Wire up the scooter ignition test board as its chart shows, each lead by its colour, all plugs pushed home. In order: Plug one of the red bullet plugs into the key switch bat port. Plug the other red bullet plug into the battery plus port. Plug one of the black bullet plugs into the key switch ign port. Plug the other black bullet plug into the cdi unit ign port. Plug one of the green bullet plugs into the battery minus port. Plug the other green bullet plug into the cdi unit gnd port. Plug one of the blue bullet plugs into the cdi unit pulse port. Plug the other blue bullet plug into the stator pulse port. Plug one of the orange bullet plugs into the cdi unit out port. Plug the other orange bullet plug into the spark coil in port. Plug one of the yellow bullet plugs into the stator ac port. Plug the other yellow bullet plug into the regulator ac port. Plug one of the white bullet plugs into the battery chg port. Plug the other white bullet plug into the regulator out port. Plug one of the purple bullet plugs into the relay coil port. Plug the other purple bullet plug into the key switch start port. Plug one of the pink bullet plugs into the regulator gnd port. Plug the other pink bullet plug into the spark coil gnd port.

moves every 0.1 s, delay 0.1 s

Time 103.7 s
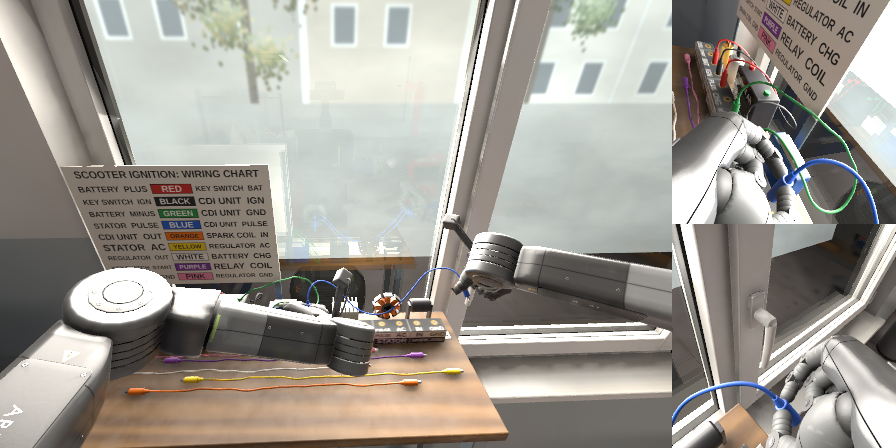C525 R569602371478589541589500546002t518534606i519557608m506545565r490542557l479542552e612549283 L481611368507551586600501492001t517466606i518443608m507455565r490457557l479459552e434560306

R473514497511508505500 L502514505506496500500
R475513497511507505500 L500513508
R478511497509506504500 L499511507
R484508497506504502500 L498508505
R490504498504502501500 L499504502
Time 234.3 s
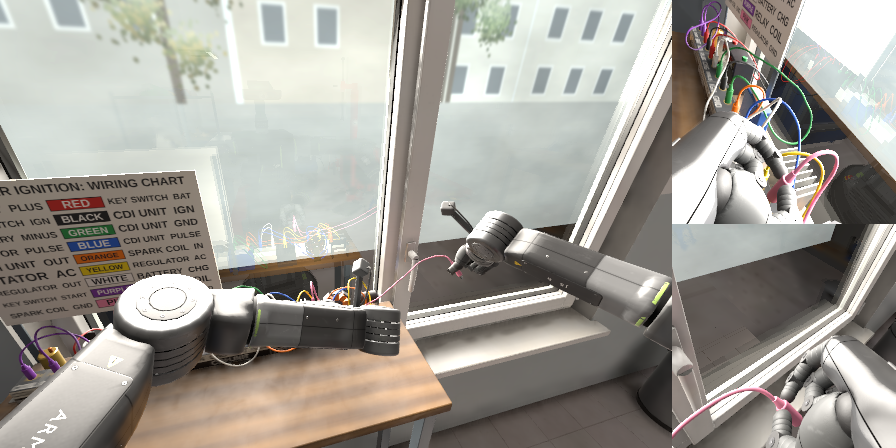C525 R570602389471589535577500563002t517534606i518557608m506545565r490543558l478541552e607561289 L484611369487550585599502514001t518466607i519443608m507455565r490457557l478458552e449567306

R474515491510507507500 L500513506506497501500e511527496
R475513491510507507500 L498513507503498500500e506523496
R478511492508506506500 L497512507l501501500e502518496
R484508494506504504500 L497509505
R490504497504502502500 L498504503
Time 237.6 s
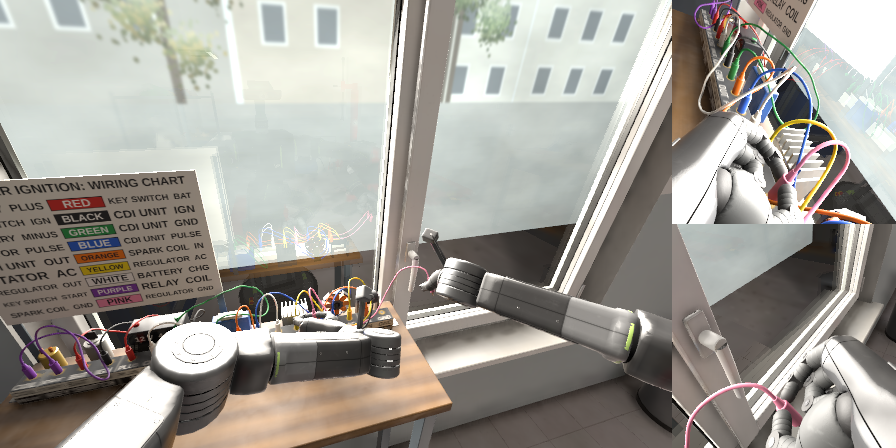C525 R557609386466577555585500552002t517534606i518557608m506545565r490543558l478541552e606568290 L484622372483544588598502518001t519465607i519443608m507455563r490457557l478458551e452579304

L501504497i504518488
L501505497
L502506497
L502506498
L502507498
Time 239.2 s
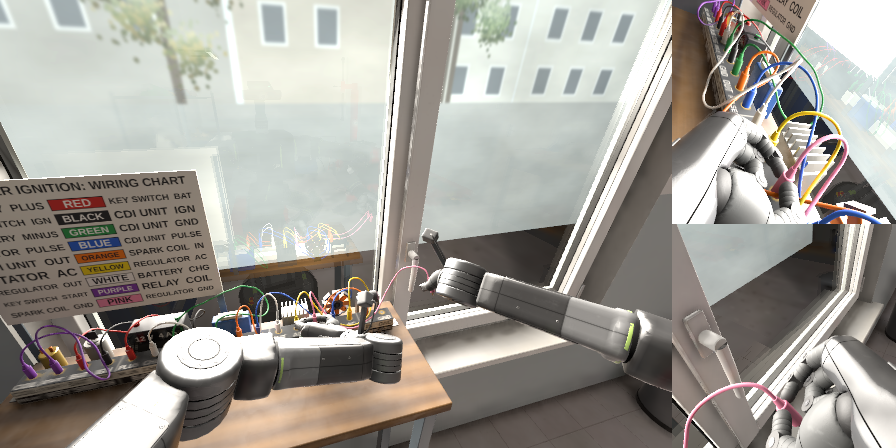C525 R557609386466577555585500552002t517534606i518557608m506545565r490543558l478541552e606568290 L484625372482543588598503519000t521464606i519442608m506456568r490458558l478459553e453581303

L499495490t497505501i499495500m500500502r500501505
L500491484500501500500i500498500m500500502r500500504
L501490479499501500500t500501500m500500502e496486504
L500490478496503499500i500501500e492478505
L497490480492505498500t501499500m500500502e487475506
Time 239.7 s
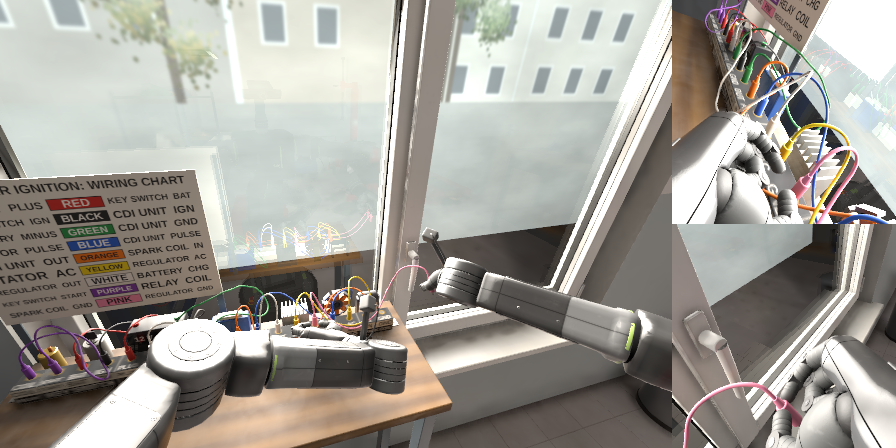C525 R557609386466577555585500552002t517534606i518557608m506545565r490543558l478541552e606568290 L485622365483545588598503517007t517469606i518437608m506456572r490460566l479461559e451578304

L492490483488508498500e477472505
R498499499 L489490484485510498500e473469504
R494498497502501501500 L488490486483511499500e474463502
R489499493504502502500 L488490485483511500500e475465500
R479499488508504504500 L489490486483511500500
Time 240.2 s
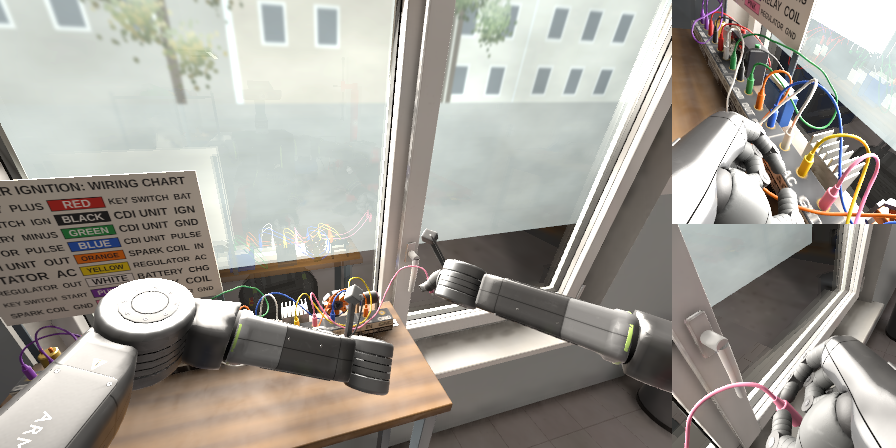C525 R556609385466575556586500551002t517534606i518557608m506545565r490543558l478541552e606568290 L481619357498564577600503501006t518468606i518438608m506457574r490460566l479461559e440564306

R470500484511507506500 L489490486483511500500
R462502483514509507500 L488490486483511501500
R457504484515509508500t500503500i501495497e476511517 L488490486483511502500
R457507489515509507500t500504499i501494496e467490525 L489490487484511503500e481476493
R460509495514509506500t500503499i501495497m500500499r500500499e458474529 L489491487484511503500e485473493
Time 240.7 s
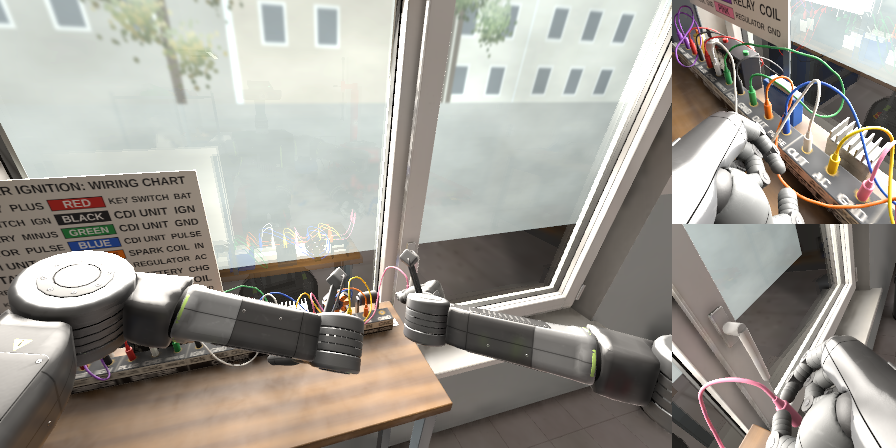C525 R539610379467558574592501540002t517534606i519557608m506545565r490543558l478541552e600574294 L477614349509583554598502481006t518468606i518438608m506457574r490460566l479461559e427553305

R468511500512507505500e458475525 L489490487484511504500
R478513504508505503500i501496498m500499500e463488518 L489490486484511504500
R487514507504503501500m500500501e475498511 L490490486484512505500
R494513508502501501500r500500501e484503506 L490490486484512506500
R498510506e491503503 L490491487485511506500
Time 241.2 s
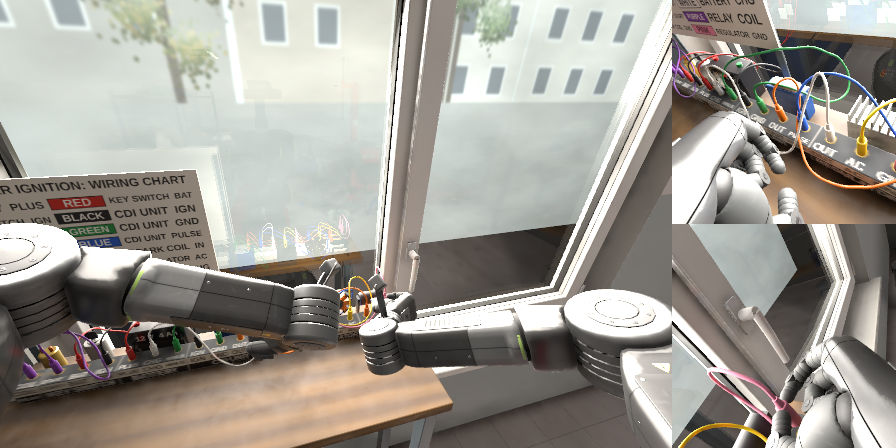C525 R527616381472544585595500532002t517534607i519557608m506544565r490542557l478541552e582566304 L472611342511595528592501461006t518468606i518438608m506457574r490460566l479461559e419542301

R499507504 L491491487486510506500
L492493490489508505500
R500501500 L494494493493506504500
L497496496497503503500
L499498498499501501500
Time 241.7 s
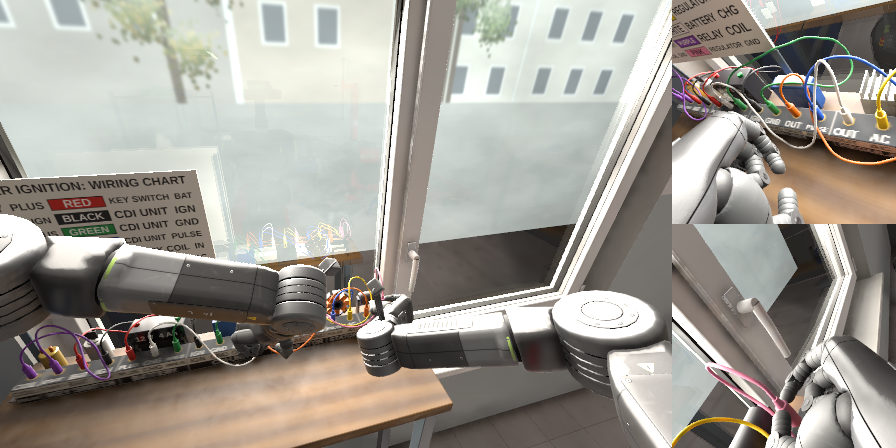C525 R527619383471544585595501532002t517534607i519557608m506545565r490542558l478541552e580567305 L468608336504600508585500448006t518468606i518438608m506457574r490460566l479461559e415539299

hold
hold
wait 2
L501500499
hold
hold
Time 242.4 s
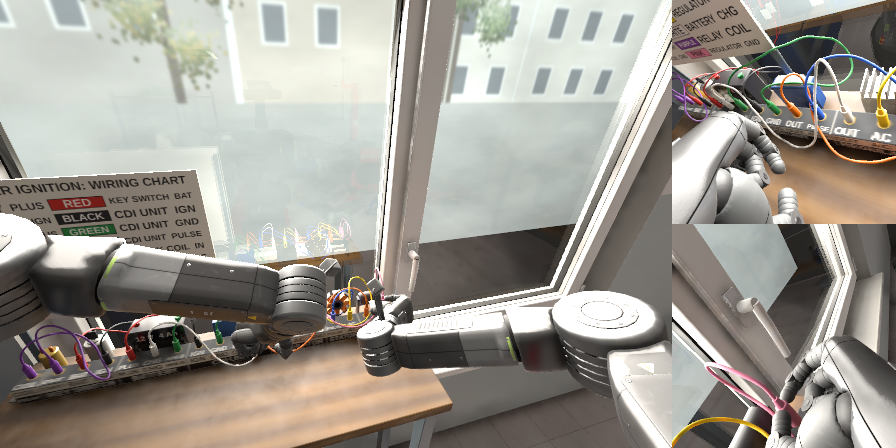C525 R527619383471544585595501532002t517534607i519557608m506545565r490542558l478541552e580567305 L468608336504600507585500448006t518468606i518438608m506457574r490460566l479461559e415539299

hold
R500499499500500499500
R501501499
R501502498500500499500
R501503498e498498501
R500503498e497497501
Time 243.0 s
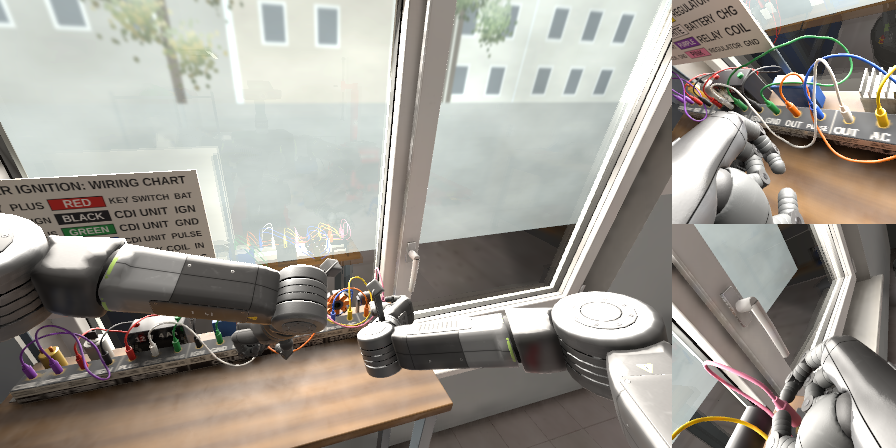C525 R527620383472544585595500532002t517534607i519557608m506545565r490542558l478541552e579567305 L468608336504600507585500448006t518468606i518438608m506457574r490460566l479461559e415539299

R500503499e497499501
R500503499e497500501
R500504499
Rt500504499
Rt500505498i500495497r499500499
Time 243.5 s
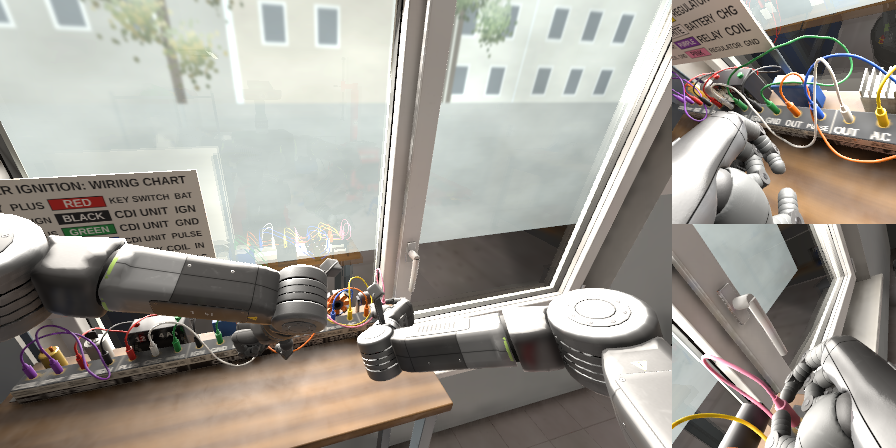C525 R528622383472544585595500532002t518534606i519556608m506545565r490542558l478541552e579567306 L468608336504600507585500448006t518468606i518438608m506457574r490460566l479461559e415539299

Rt501506498i501494497m500500499l501500499
Rt500507497m500500498r500501498
Ri501493496l500501499
Rt500508496
Rt500511495i502490494
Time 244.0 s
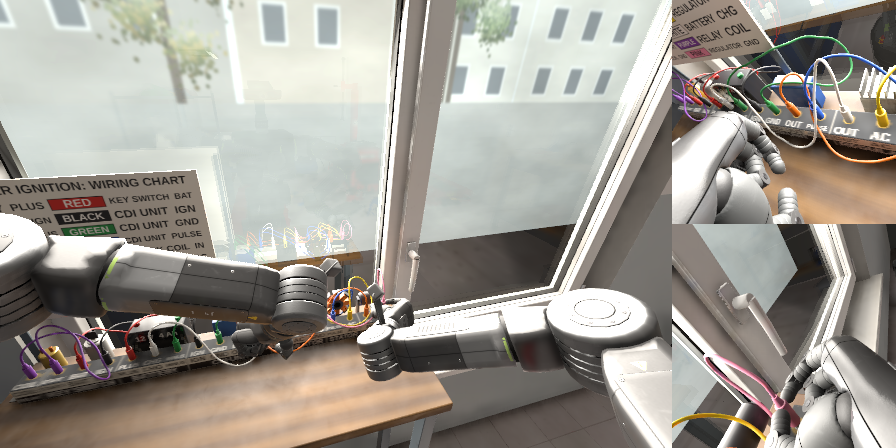C525 R528622383472544585595500532001t518534606i519557607m506545563r490543556l478542551e578567306 L468608336504600507585500448006t518468606i518438608m506457574r490460566l479461559e415539299

R499501498t501517491i503485490m500500501
R499501497t502519490i504483489
R499502497t501519489m500501500
R499502497m500500499
R498504496i504482488m500500499
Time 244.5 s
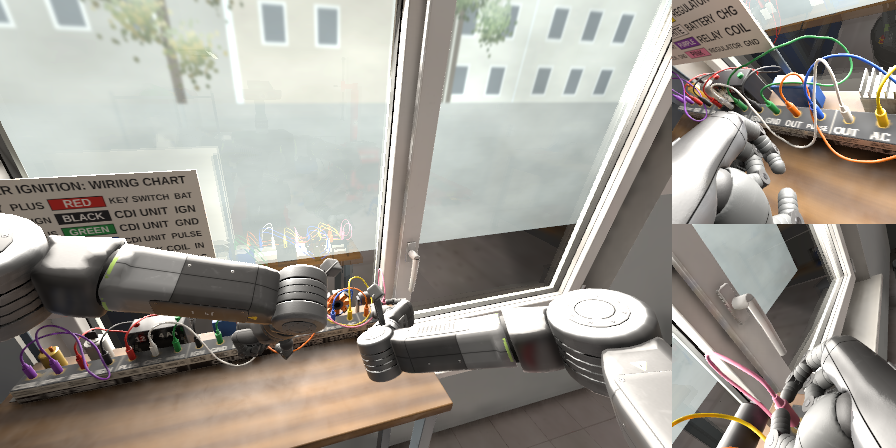C525 R528622383472544585595499532001t519535607i518557608m506545563r490543556l478542551e578567306 L468608336504600507585500448006t518468606i518438608m506457574r490460566l479461559e415539299

R498505496
R498506497
R498507497e496500501
R497507497
R497508497
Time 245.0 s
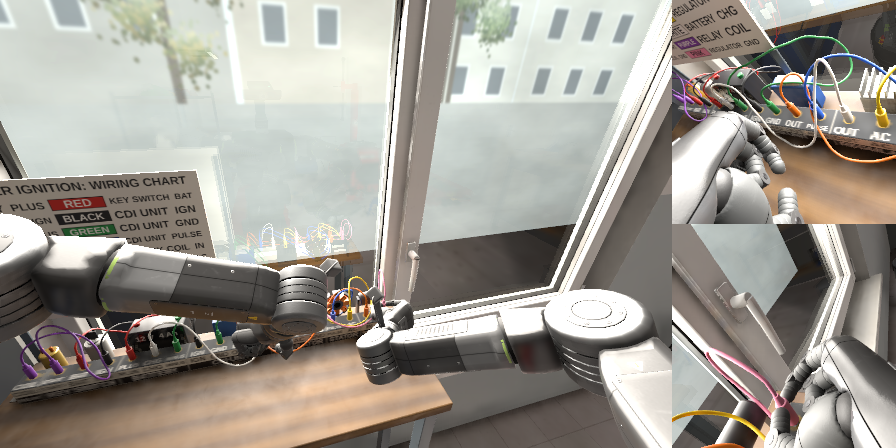C525 R527623383472543586595499532000t519536606i519557608m507545563r490543556l478542551e577567306 L468608337504600508585500448006t518468606i518438608m506457574r490460566l479461559e415539299

R498509497
R498509496
R498509496
R497509497
R497509497
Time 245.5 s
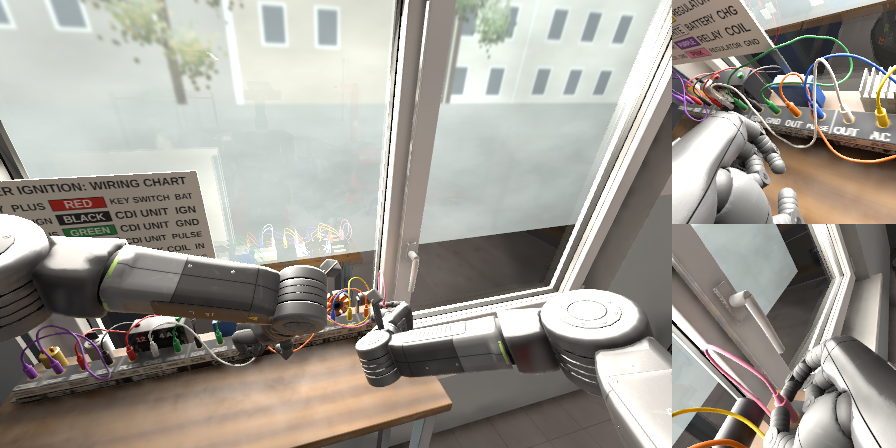C525 R527624382472543586595499531000t520536606i519557608m507545563r490543556l478542551e577567306 L468608337504600507585500448006t518468606i518438608m506457574r490460566l479461559e415539299

R497506497499499500500
Rt499517490i504481486
R498506496
Rt499516491i504482487 Lt500501500i500499500
R498505496t499508496i501491495 L500499499t500503500i500498500
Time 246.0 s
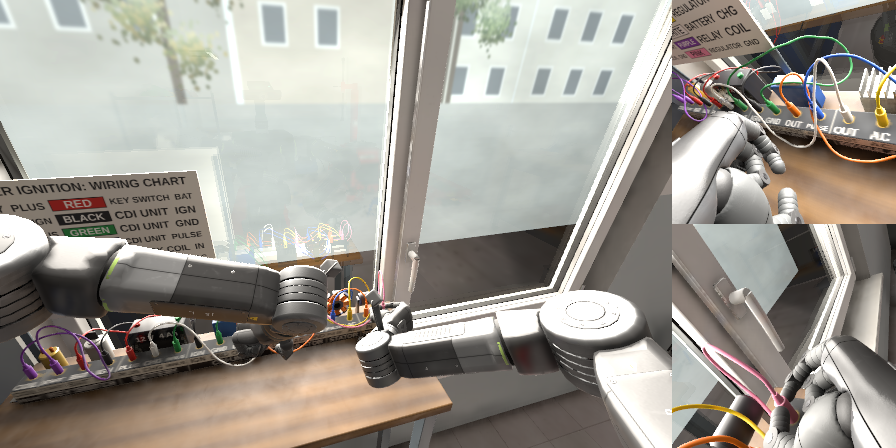C525 R527625382472543586595499532000t520536606i519557608m507545563r490543556l478542551e577568306 L468608336504600507585500448006t518468606i518437608m506457574r490460566l479461559e415539299

R498504497t500499500i500499500 L501498498
R499503497499500500500i500501500 L502498496501501499500
R500501498500500500500t500498500i500501500 L504498494502503499500
R501496497t500498500i500502499 L505497493503503499500
R502493494t500498500i500500499 L505497493503503498500
R504491488t500495500i500506499m500500501r500499501l500500501 L505497493503503498500
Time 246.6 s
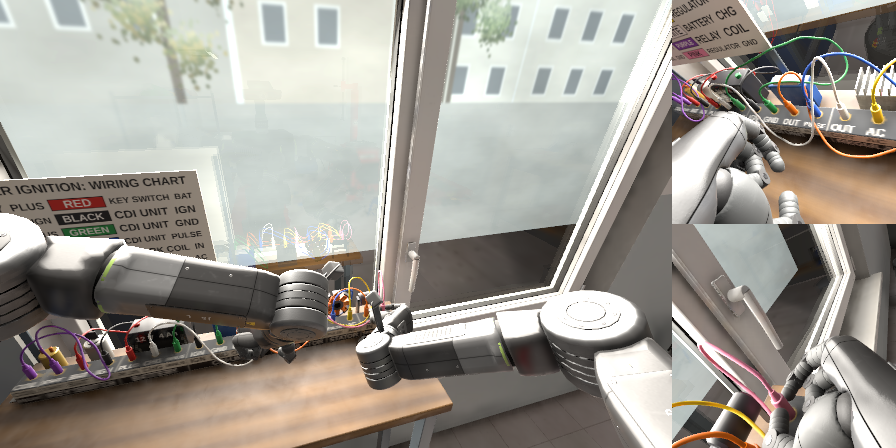C525 R527625381472544585595499532003t520534606i518560609m507545563r490543556l478542551e577568306 L469608335506599509584500445010t518471606i518436608m506456574r490460566l479461559e415538299

R506491482t499496501m500499505r500498503l501498503e509490498 L505497493502503498500
R507490479498497499500t498497500i499504500m500499506r500497504l501497504e514486496 L505497492502503498500
R506489479496494498500t498499500m500500506r500498506l500499503 L505497492502503498500
R505488481493491497500m500500506r500500504l500500502 L505497493503503499500
R504488483490488496500m500500505r500500503l500500502 L506498493503503499500
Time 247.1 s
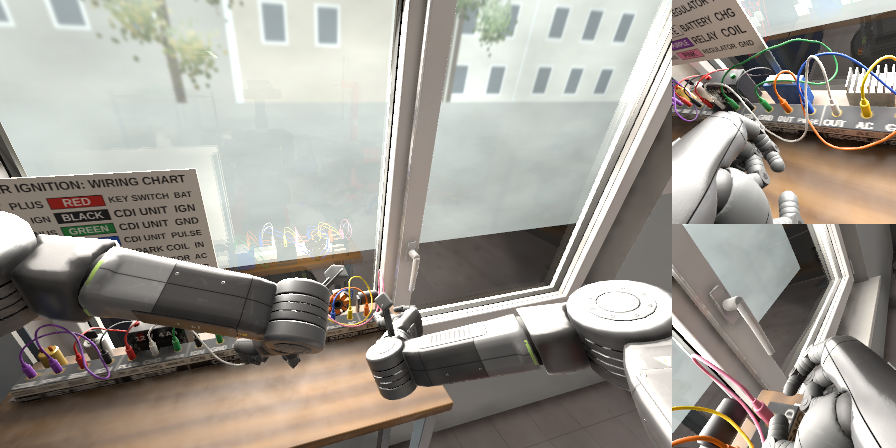C525 R530620373469546583593499536010t518530606i517565608m507544569r490540561l478540555e584562304 L472606331510599513581500441010t518471606i518436608m506456574r490460566l479461559e414537298

R504488484489485495500r500500502 L506498493502503498500
R504488484489484494500r500500502l500500502 L505497493502503498500
R503488484489484493500m500500501r500500502 L505497493502503498500
R503487485490485493500r500500502l501500502 L505497492502503498500
R503487484490484492500 L505497493502503498500
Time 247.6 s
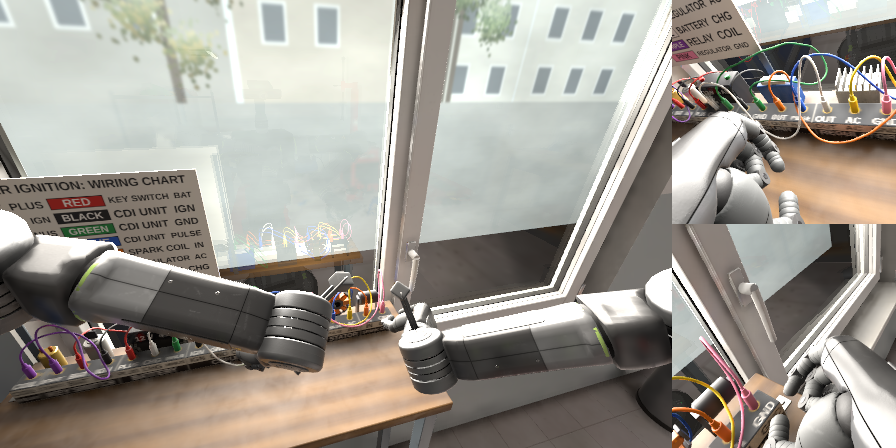C525 R531616365456563564582499557010t518530606i517565608m507544574r490540565l478540557e596551297 L475605329513598517578500437010t518471606i518436608m506456574r490460566l479461559e414537298

R503487484491484492500 L505497493503503498500
R502487484491484491500l500499501 L505497493503503498500
R502487484491485491500e514486484 L505498492502503498500
R502487485492485490500l500500501e516492484 L504497493502503498500
R503487485493484490500e516496484 L505498492502503498500
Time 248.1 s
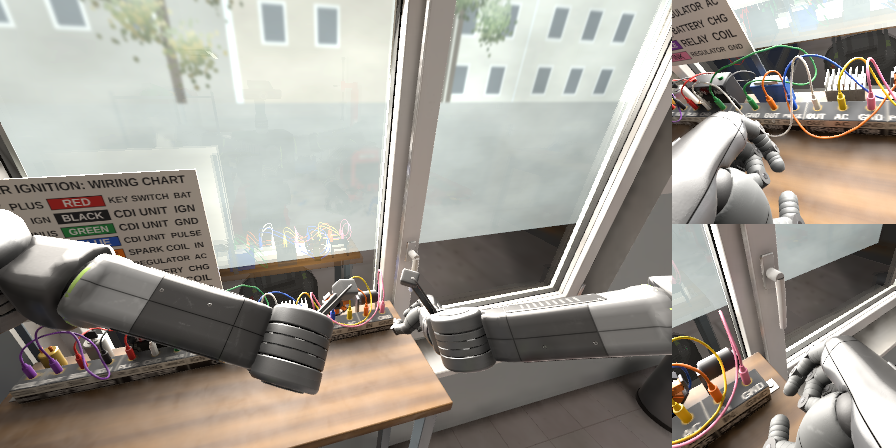C525 R533611356452578540564500577010t518530606i517565608m507544574r490540566l479539559e604541288 L478604326517596520574501433010t518471606i518436608m506456574r490460566l479461559e414536298

R503488485493484489500e512493486 L505497493502503498500
R502487484494484489500e509490487 L505497493502503497500
R502488484494485489500e508494489 L504498493502503497500
R502488485495485489500e507495490 L504498493502503498500
R502490488496488491500e503493493 L503498494502502498500
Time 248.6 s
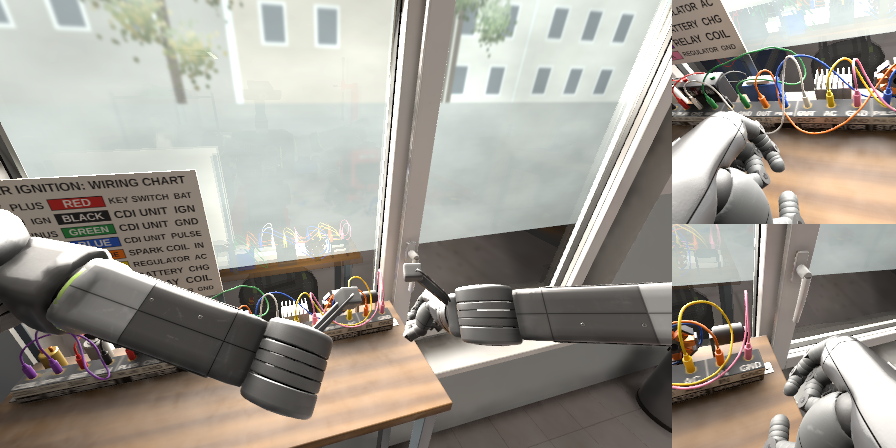C525 R534605348460590518541500591010t518530606i517565608m507544574r490540566l479539560e610538281 L481603323522595522571500429010t518471606i518436608m506456574r490460566l479461559e414536298

R501493491497491493500 L503498496
R500495495499495496500 L501498497501501499500
hold
hold
hold
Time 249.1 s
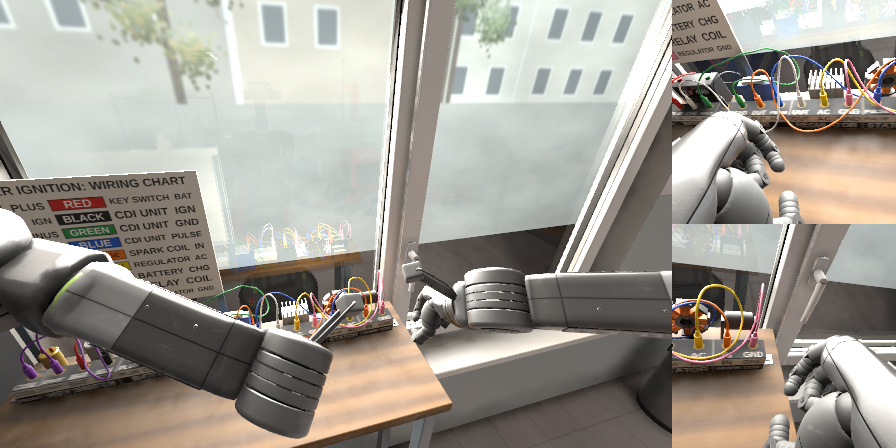C525 R536603344467594510528500596010t518530606i517565608m507544574r490540566l479539560e611536279 L483603321525594524569500427010t518471606i518436608m506456574r490460566l479461559e414536298

hold
hold
hold
R499499498
hold
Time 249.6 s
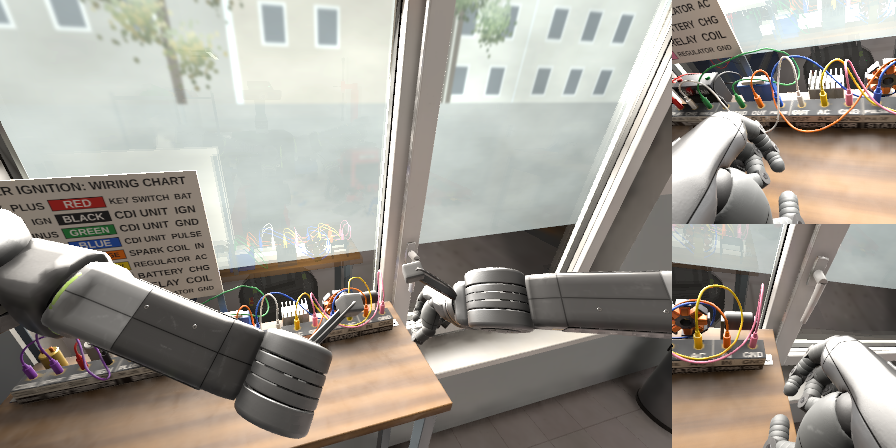C525 R536603344467594510528500596010t518530606i517565608m507544574r490540566l479539560e611536279 L482603321525594524569500427010t518471606i518436608m506456574r490460566l479461559e414536298

hold
hold
hold
hold
hold
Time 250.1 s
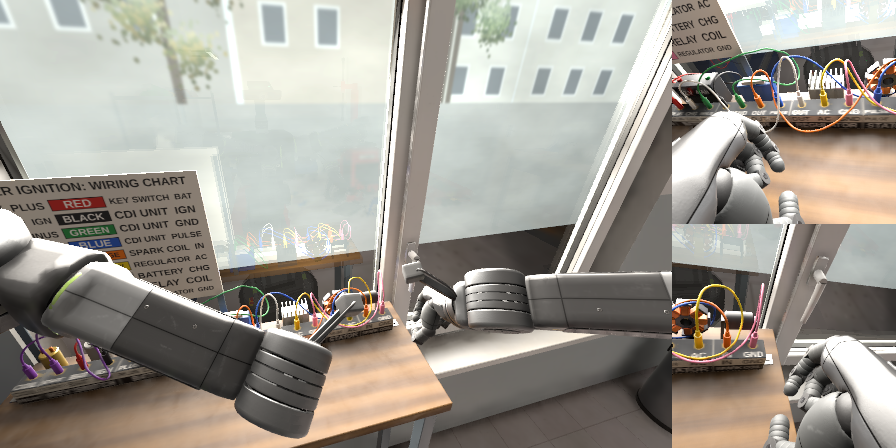C525 R535603344467594510528500596010t518530606i517565608m507544574r490540566l479539560e611536279 L482603321525594524569500427010t518471606i518436608m506456574r490460566l479461559e414536298

done
